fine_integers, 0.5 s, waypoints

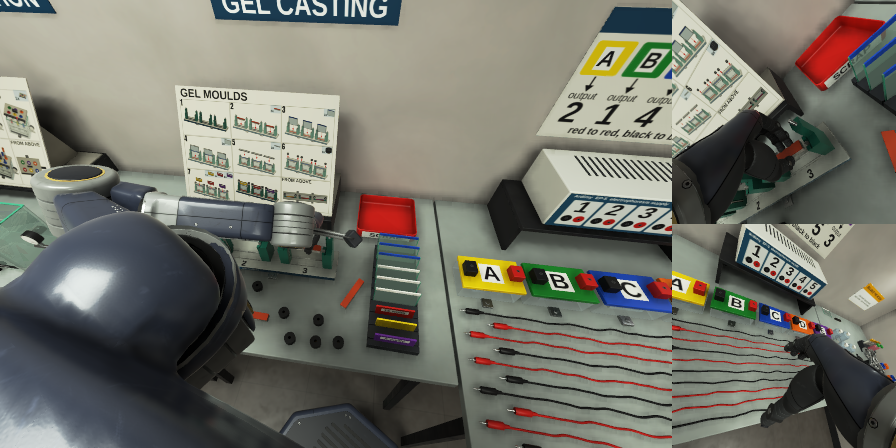R 452 -359 203, 0 0 -100, 100 0 0, 96, tips 15 -12 123, 21 106 124, 4 106 125, -13 107 122, -28 104 102. L 368 333 91, -6 12 -99, -88 -47 0, 11, tips 15 -34 124, 23 -60 125, 6 -60 125, -10 -42 56, -22 -42 51. Base. Head 37 49. Camera 95 47 617, 53 40 -75, 60 -80 0
45225,-35939,20333,22220,22198,-59,9600,1494,-1203,12307,2111,10565,12424,395,10633,12532,-1254,10668,12163,-2815,10436,10223,36844,33348,9132,-26315,15762,1749,1118,1474,-3370,12395,2333,-6013,12511,627,-5964,12490,-1032,-4218,5580,-2189,-4171,5104,0,0,0,6472,8504

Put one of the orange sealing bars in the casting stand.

45264,-36010,20254,22093,22233,90,9600,1492,-1201,12307,2112,10562,12425,393,10631,12533,-1256,10666,12164,-2816,10434,10224,36874,33254,8660,-26858,15996,326,0,1657,-4829,11903,2248,-5303,12338,546,-5278,12185,-1054,-4245,5554,-2148,-4167,5098,13,30,-5,6469,8503
